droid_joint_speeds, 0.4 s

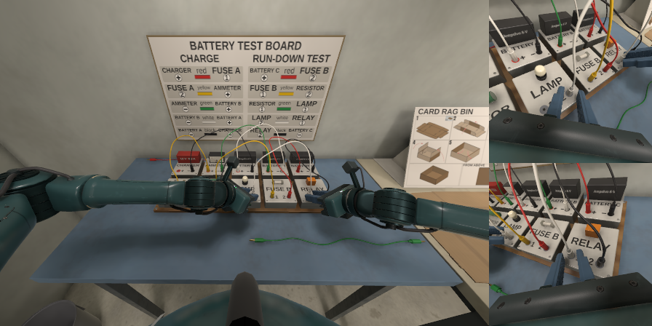R joints 84 76 -107 130 -147 33 55, 459 -216 68, 68 38 -63, 48 -87 -1, 24. L joints 77 35 -96 119 -147 49 58, 463 -19 70, 54 -55 -64, -71 -70 0, 24. Torso joints 349. Base. Head 0 38. Camera 116 0 469, 79 0 -62, 0 -100 0

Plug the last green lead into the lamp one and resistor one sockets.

[0.35, 0.25, -0.01, 0.11, 0.84, 0.18, -0.82, 0.78, 0.34, 0.10, -0.03, 0.17, 0.51, 0.13, -0.21, 0.78, -0.002, 0.000, 0.000, 0.000, 0.00, 0.00]
